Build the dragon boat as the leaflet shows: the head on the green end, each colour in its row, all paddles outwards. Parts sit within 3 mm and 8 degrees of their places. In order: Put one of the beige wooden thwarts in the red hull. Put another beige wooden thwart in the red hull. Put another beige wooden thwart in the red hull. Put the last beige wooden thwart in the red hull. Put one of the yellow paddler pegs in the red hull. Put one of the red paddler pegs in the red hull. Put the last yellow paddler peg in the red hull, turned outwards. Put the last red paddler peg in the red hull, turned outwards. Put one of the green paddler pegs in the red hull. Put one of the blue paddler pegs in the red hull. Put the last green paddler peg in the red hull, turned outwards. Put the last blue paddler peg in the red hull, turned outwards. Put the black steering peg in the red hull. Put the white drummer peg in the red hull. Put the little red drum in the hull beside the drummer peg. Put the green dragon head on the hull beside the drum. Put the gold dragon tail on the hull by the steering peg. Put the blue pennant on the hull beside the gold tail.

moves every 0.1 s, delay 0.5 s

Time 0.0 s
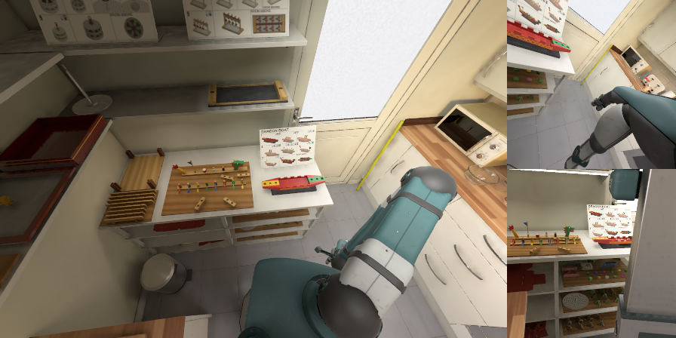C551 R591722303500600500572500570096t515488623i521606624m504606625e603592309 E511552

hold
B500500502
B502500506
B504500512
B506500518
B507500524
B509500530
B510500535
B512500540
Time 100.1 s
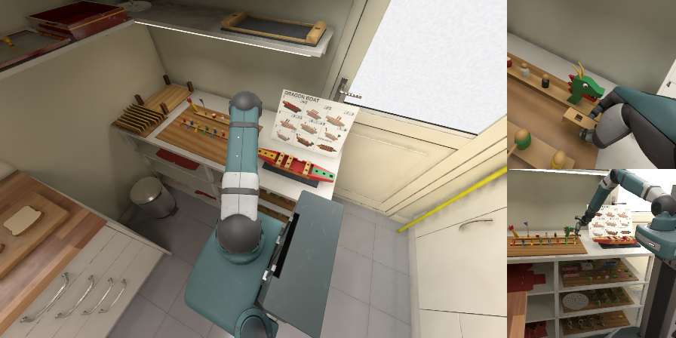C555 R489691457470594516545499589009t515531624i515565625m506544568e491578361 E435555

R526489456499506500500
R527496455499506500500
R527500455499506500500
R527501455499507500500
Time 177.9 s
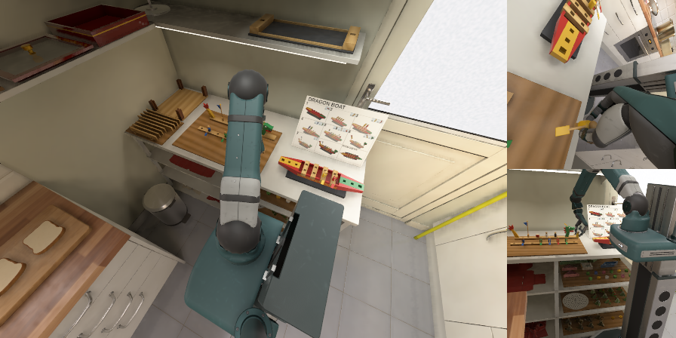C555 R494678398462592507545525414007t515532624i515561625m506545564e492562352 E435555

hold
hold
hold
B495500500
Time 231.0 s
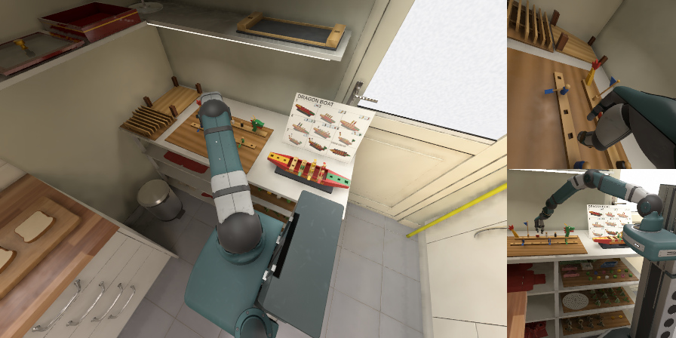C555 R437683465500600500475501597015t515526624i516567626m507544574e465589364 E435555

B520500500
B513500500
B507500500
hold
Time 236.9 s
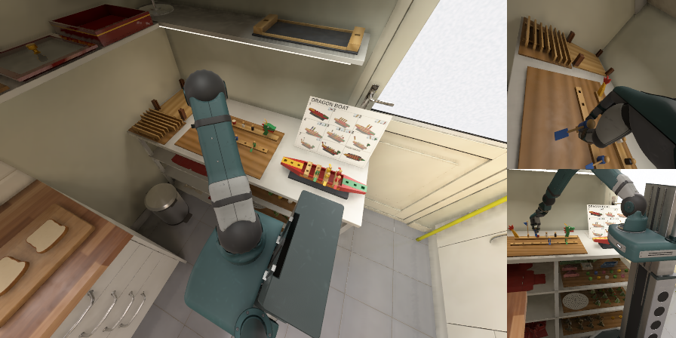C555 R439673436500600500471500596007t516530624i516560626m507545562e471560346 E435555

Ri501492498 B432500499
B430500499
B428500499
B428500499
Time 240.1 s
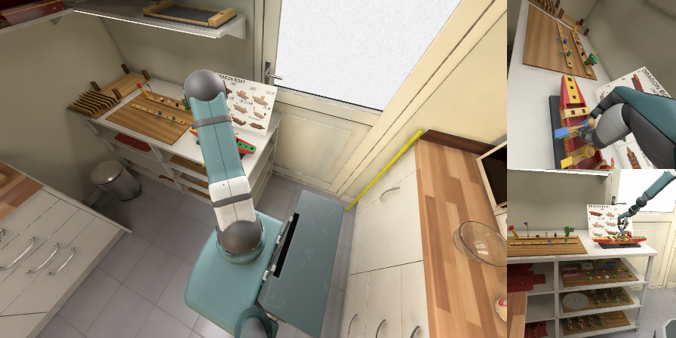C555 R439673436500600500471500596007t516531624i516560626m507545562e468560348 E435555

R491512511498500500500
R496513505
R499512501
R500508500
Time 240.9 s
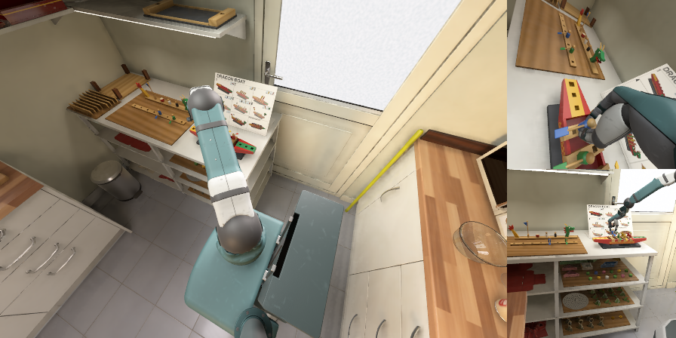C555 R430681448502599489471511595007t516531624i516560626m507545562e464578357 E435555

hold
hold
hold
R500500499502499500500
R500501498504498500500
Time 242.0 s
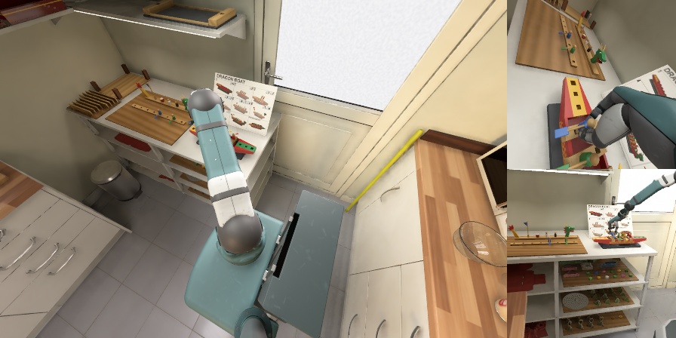C555 R430683448502600495469505595007t516531624i516560626m507545562e464577357 E435555

hold
hold
R500502500
R501505500
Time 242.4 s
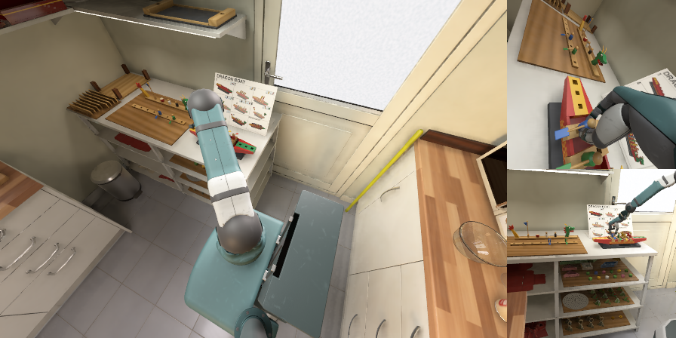C555 R430685448502600498467503594007t515531624i516560626m507545562e463577357 E435555

R501505500
R500503500
hold
R500500500
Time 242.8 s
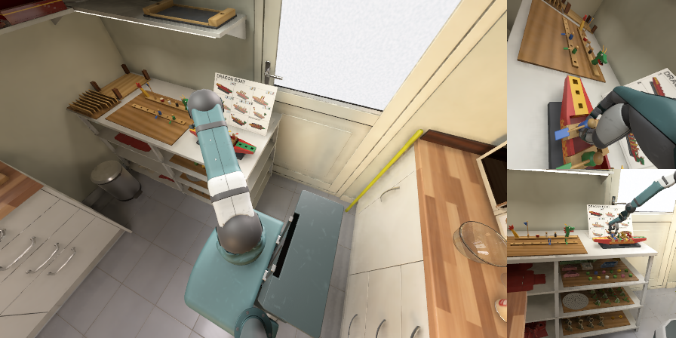C555 R430686448502600498467503594007t515531624i516560626m507545562e463577357 E435555

hold
hold
Rt500504499i500495499
Rt499500500i500499500
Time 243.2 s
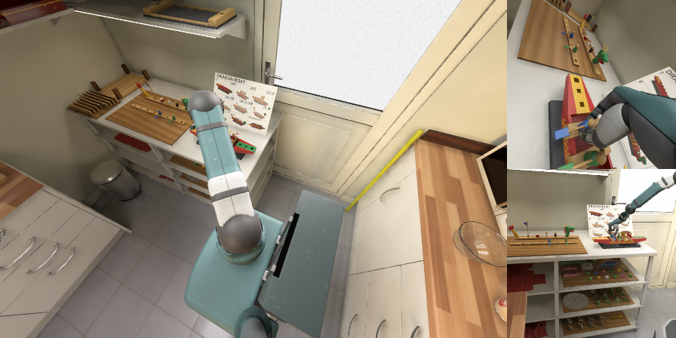C555 R430687448502600498467503594007t515531624i516560626m507545562e463578358 E435555

Rt500498500i500502500
Rt500496500i500504499
Rt501494500i500508499m500500502
Rt500495500m500499507
Rt500499500i500503500m500499505
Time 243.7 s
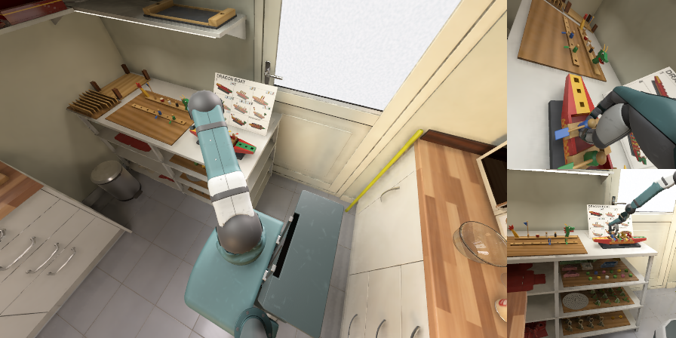C555 R430687448502600498467503594007t515531624i515561626m507545562e463578358 E435555

Rm499500506
R500496500i500499500m499500506
R500489500m500500502
R502481500m500500502
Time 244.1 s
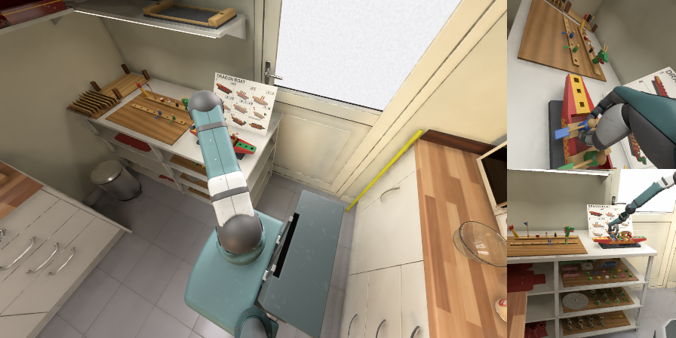C555 R430687448502600498467503594015t515526624i515567626m507545563e463578358 E435555

R505475499m500500502
R513475497500500499500
R526480495500500497500m500500502
R537487492500500496500
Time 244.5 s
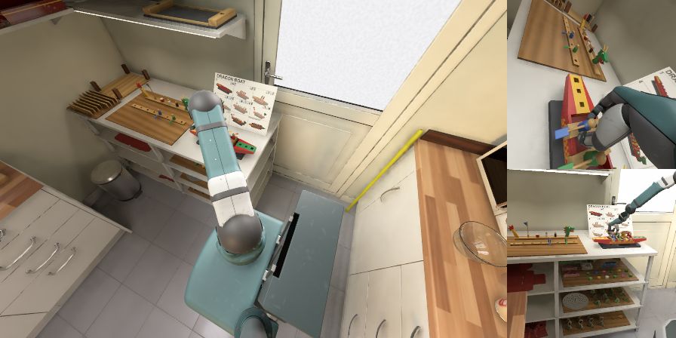C555 R430686448502600498467503594015t515526624i515568626m506544572e463577357 E435555

R545493490500500495500
R548497490500500495500
R549499490499501495500
R550499490499501495500
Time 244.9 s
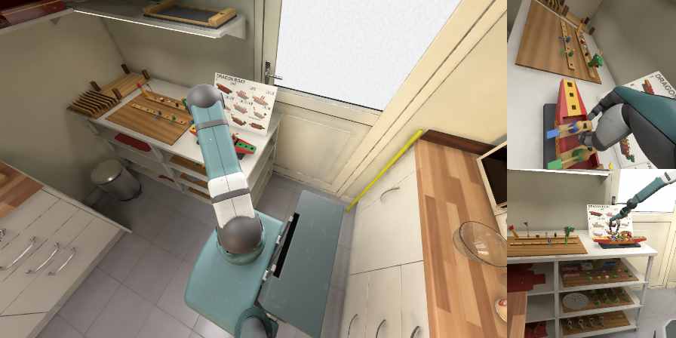C555 R434676447504600498467503594015t515526624i515568626m506544573e467569354 E435555

R551500490499501495500
R551500490499501495500
R550500491499501495500
R550500490499501495500
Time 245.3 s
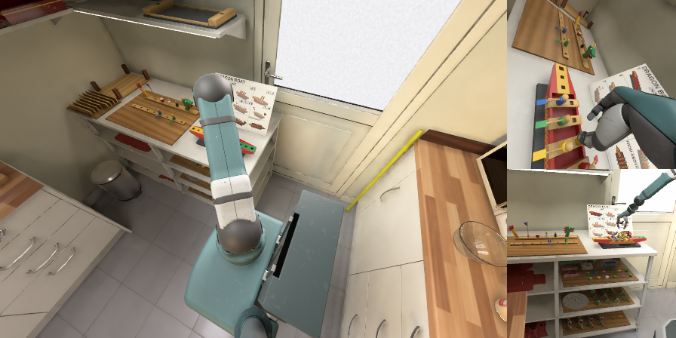C555 R453673443511599499467505594015t515526624i515568626m506544574e475562351 E435555

R551500490499502495500
R550500490499502495500
R547500491499502496500
R541500492499502496500
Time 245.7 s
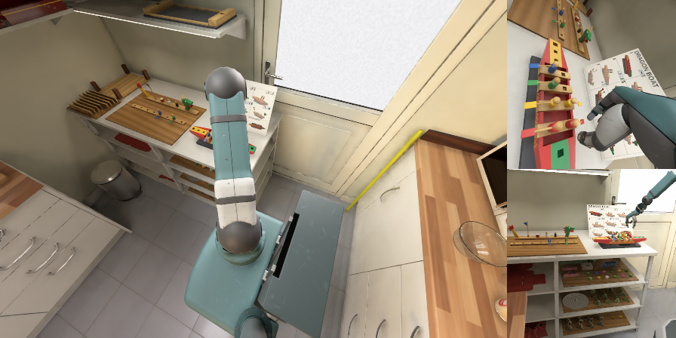C555 R475673438518598497470508595015t515526624i515568626m506544574e484558349 E435555

R533500493499501497500
R525500495499501498500
R517500497
R509500499499500499500
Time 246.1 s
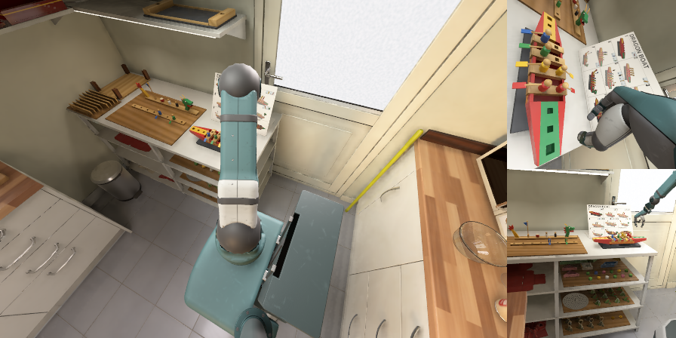C555 R496673434524597496473511596015t515526624i515568626m506544574e492556347 E435555

hold
hold
hold
B501500500
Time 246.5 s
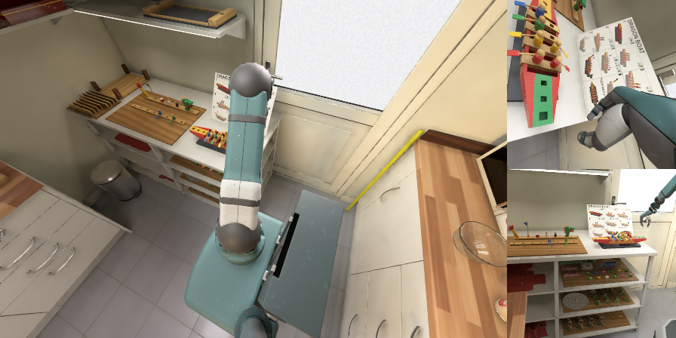C555 R509673431528596494475513596015t515526624i515568626m506544574e496555346 E435555

B506500500
B513500500
R499500500 B520500500
B527500501
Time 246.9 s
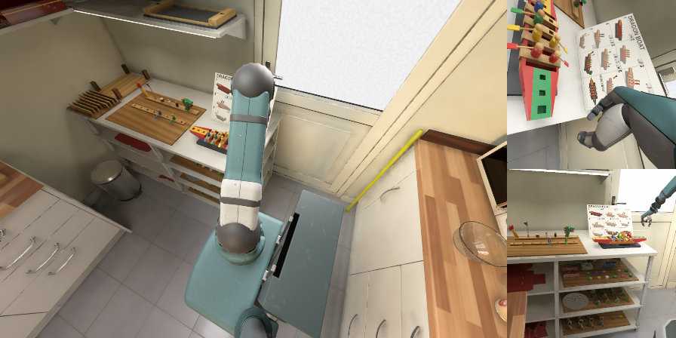C555 R510673431528596493475514596015t515526624i515568626m506544574e497556346 E435555

B533500501
B539500501
B544500501
B550500501
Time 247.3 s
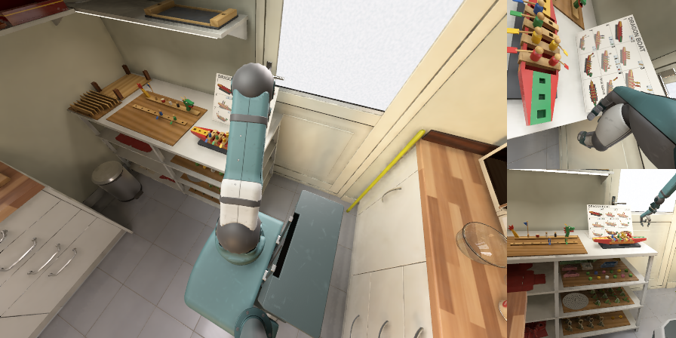C555 R510673431528596493475514596015t515526624i515568626m506544574e497556346 E435555

B555500502
B559500502
B563500502
B566500501
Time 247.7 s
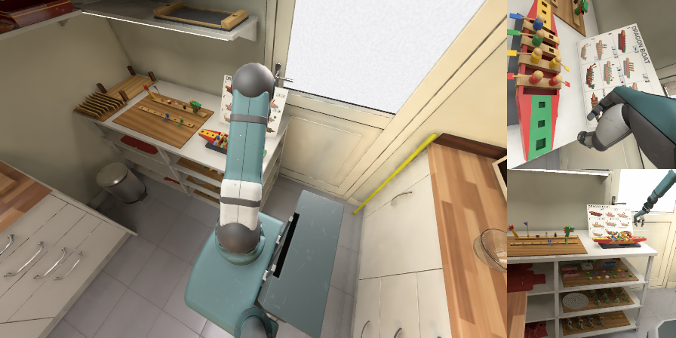C555 R510673431528596493475514596015t515526624i515568626m506544574e497555346 E435555

B569500501
B571500502
B572500502
B572500502
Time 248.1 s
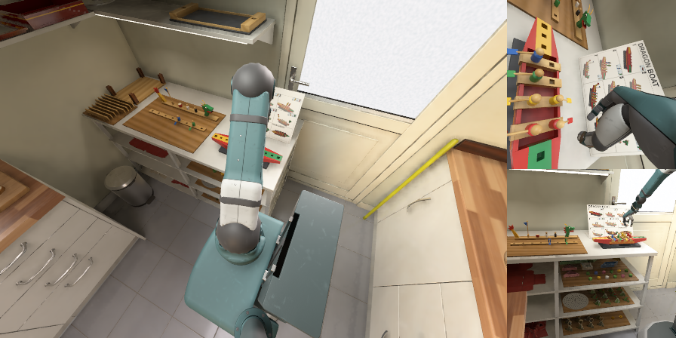C555 R510673431528596493475514596015t515526624i515568626m506544574e497555346 E435555

B572500502
B572500502
B571500502
B569500502
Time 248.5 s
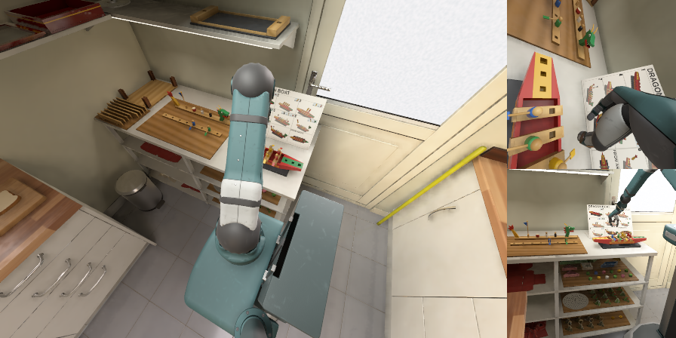C555 R510673431528596493475514596015t515526624i515568626m506544574e497556346 E435555

B566500501
B563500501
B559500501
B554500502
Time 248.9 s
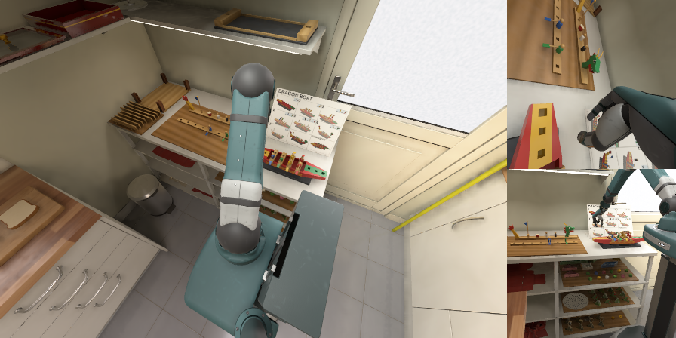C555 R510673431528596493475514596015t515526624i515568626m506544574e497556346 E435555

B549500501
B544500501
B538500501
B532500501
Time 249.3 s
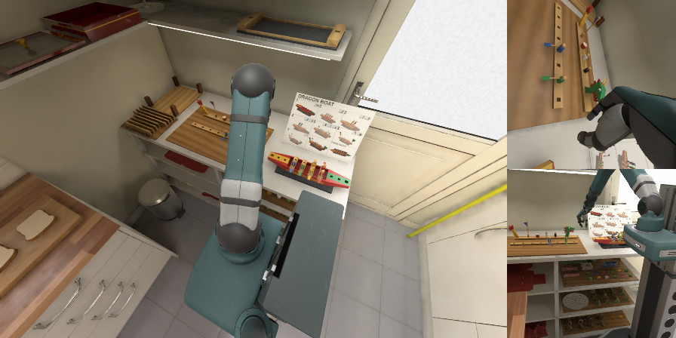C555 R510673431529596493475514596015t515526624i515568626m506544574e497556346 E435555

B526500501
B520500500
B512500500
B506500500
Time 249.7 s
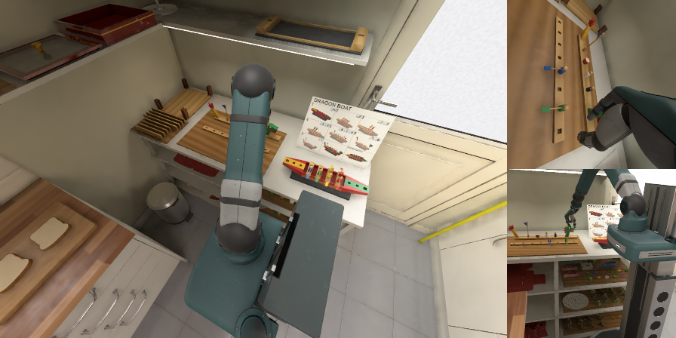C555 R510673431529596493475514596015t515526624i515568626m506544574e497556346 E435555

hold
hold
hold
R501507500t500498501i500502500
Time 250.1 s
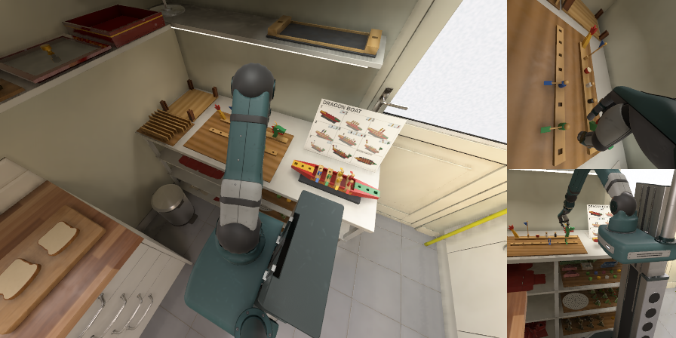C555 R511673431529596493475514596015t515526624i515568626m506544574e497556346 E435555

R502515501
R503527502t500498500
R504537503500501500500
R504539502
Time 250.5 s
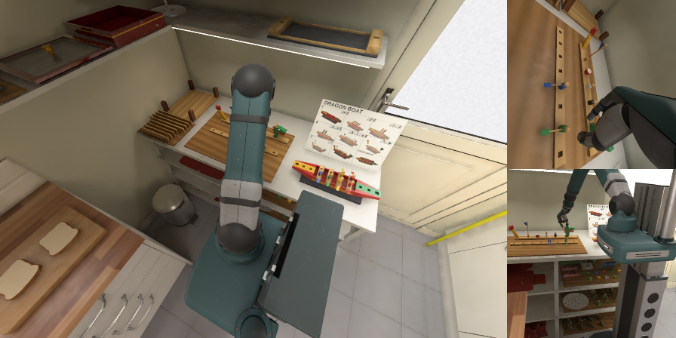C555 R510673431528596493475514596015t515526624i515568626m506544574e497556346 E435555

R504535501
R504528500
R505521500501501500500
R504514499
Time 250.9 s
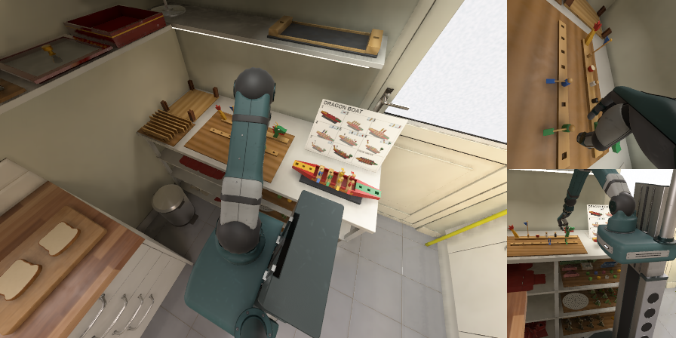C555 R512684431528596493476515596018t515524624i516570626m506544574e498562351 E435555

R502509499
hold
hold
hold
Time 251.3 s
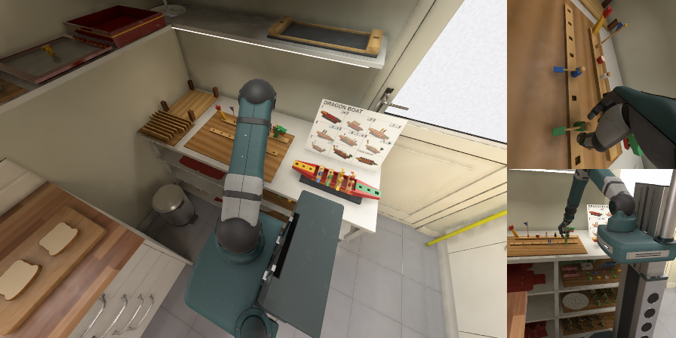C555 R514697432529596492477515596019t515524624i516570626m506544574e500571357 E435555

hold
hold
Rt500505500i500494500
R499500500
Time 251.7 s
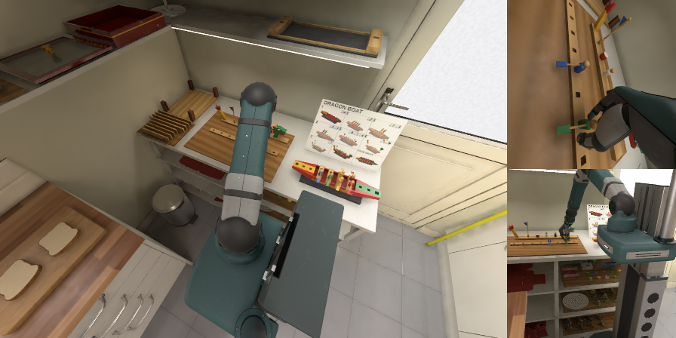C555 R514699432529596493477514596019t515524624i516570626m506544574e500573358 E435555

Ri500494500
Rt500504500i500494500
Rt500504500i500494500
Ri500498499
R500500500t500500499i500496499
Rt500504499i501492498m500500499
R500499500t501507498i502489497m500500497
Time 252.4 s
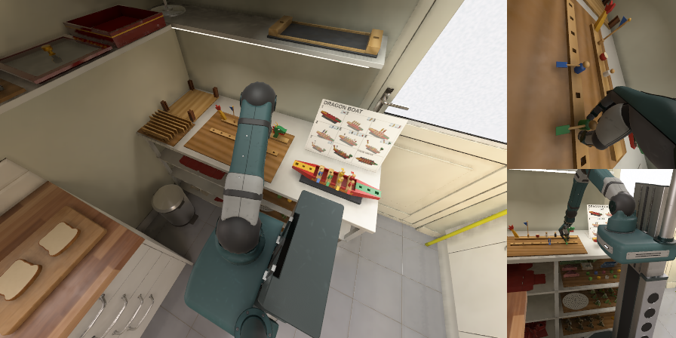C555 R514699432528596493477514596011t515528624i516564626m506544574e500573358 E435555

R500494500
R500488499t500508498m500500497
R500484498499502501500m500500497
R500482498498505503500i501492498m500500497
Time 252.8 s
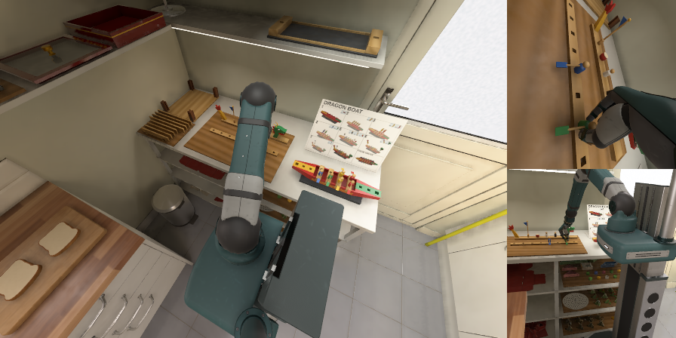C555 R514699432528596493477514596008t515530624i515561626m506544574e500573358 E435555

R499483496496513508500t501508498m500500497
R497485493494521512500
R497488491492527515500m500500497
R497490490491531515500
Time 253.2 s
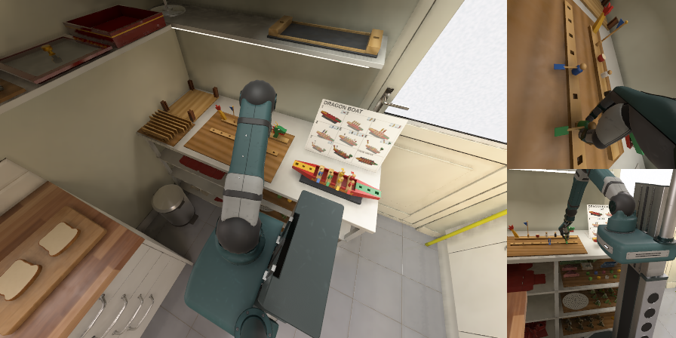C555 R514695431528596492478514597007t515530624i516560626m506544570e500569356 E435555

R496491488490532515500m500500497
R496492488490533514500
R496493488490534512500m500501497
R496494487490534511500
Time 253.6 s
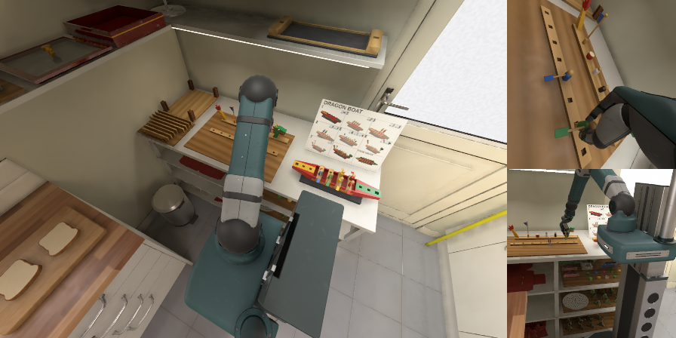C555 R512689428507598479503521598007t515530624i516560626m506544567e500565353 E435555

R496494486489534509500
R495494486489534508500
R495494486488534506500
R494494485488534505500
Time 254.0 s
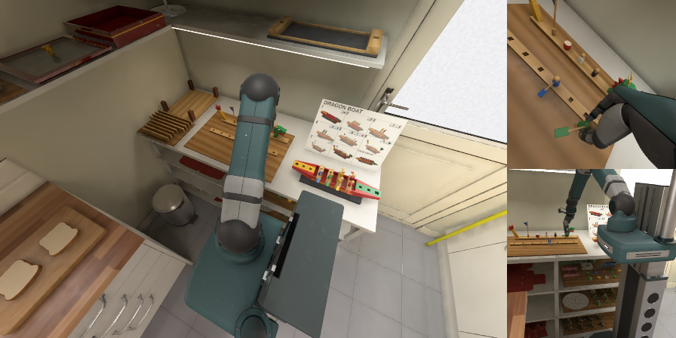C555 R509685423474592470543539582007t515531624i516560626m507544564e501563352 E435555

R494494485488535503500
R493494485487535501500
R492494485486534500500
R491494485486534498500
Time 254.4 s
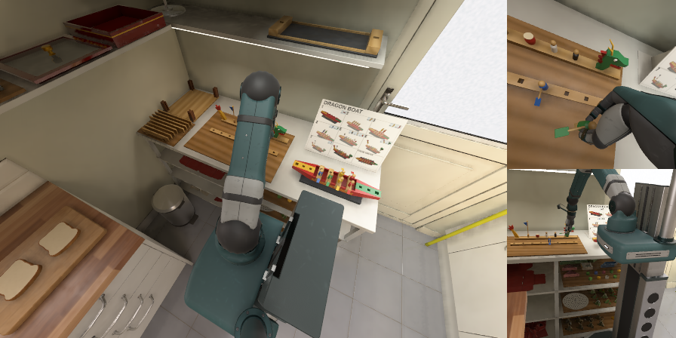C555 R506682417449583476570556543007t515531624i516560626m507545563e501562351 E435555

R491493484486534496500
R491492484485534494500
R490492485484533492500
R489493486485531490500
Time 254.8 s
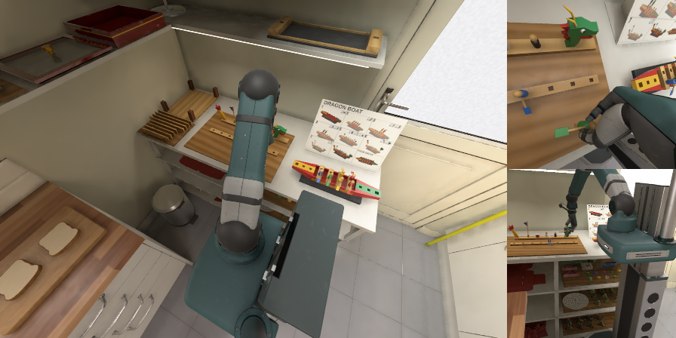C555 R502679411438578492579561492007t515531624i516560626m507545563e500560349 E435555

R490493486485529488500
R490493487486527488500
R492494489488522488500
R494495492491516490500
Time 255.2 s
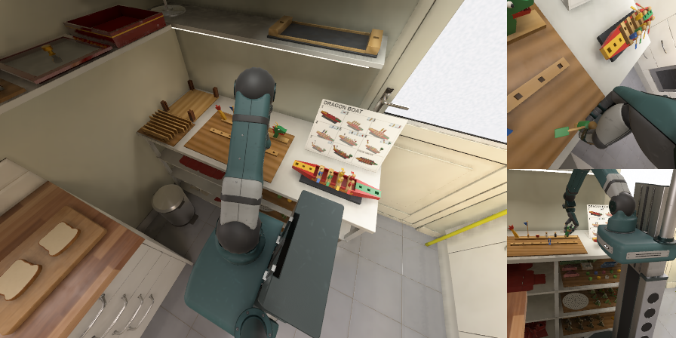C555 R498676404445583505566547441007t515531624i516560626m507545563e497559349 E435555

R496497495494511493500
R498499497496506496500
R499500498498503498500
R500500500
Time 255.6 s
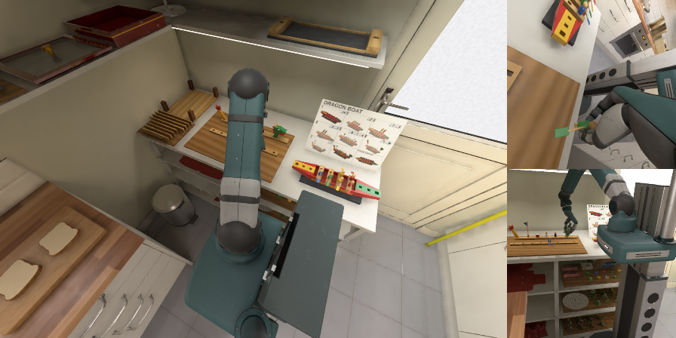C555 R495674399463593506542523412007t515531624i516560626m507545563e493560351 E435555

Rt502507498
hold
hold
B495500500
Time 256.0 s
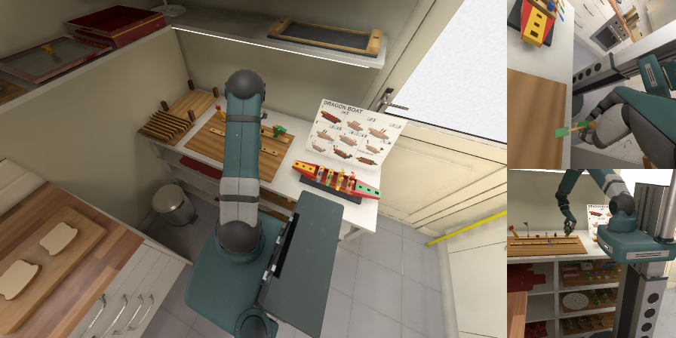C555 R494673397471596504533514407007t515531624i516560626m507545563e492562351 E435555

B487500500
B477500499
B468500499
B459500498
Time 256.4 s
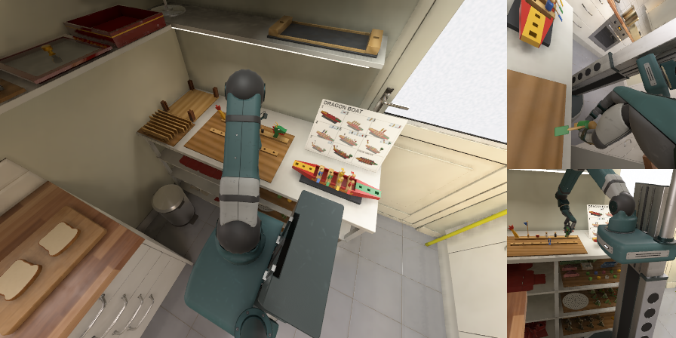C555 R494673397471596504533514407007t516531624i516560626m507545563e492562352 E435555

B452500498
B446500497
B440500497
B435500497
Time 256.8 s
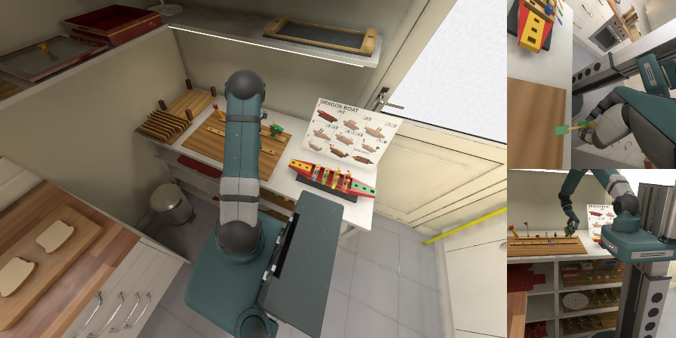C555 R494673397471596504533514407007t516531624i516560626m507545563e492562351 E435555

B433500497
B432500496
B432500496
B432500497
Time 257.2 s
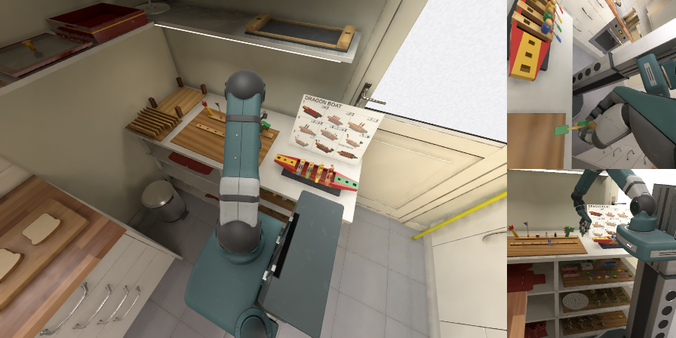C555 R494673397471596504533514407007t516531624i516560626m507545563e492562351 E435555

B435500497
B440500497
B445500497
B451500497
